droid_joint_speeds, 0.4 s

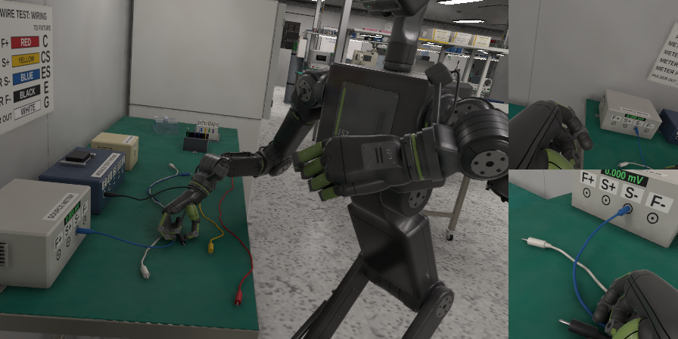R joints -11 34 -7 116 34 -51 39, 413 -221 -3, 10 47 -88, 98 -18 2, 8, tips 18 30 106, 18 63 106, 6 44 75, -10 40 66, -22 39 59. L joints 25 70 -8 119 -71 54 -144, 418 205 335, -11 -81 -58, -98 19 -8, 14, tips 17 -27 107, 18 -67 108, 6 -44 74, -10 -40 66, -21 -39 60. Torso joints 441. Base. Camera 831 623 512, -56 -77 -31, -83 55 13

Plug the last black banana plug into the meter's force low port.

[-0.01, 0.00, 0.00, 0.00, 0.00, 0.01, 0.00, 0.98, 0.001, 0.013, -0.001, 0.003, -0.010, -0.002, 0.000, 0.000, 0.000, 0.000, 0.000, 0.000, 0.000, 0.000, 0.000, 0.00, 0.00, 0.00, 0.00, 0.00, 0.00, 0.00, 0.86, 0.000, 0.000, 0.000, 0.000, 0.000, 0.000, 0.000, 0.000, 0.000, 0.000, 0.000, 0.000, 0.000, 0.000, 0.000, 0.000, 0.000, 0.000, 0.000]
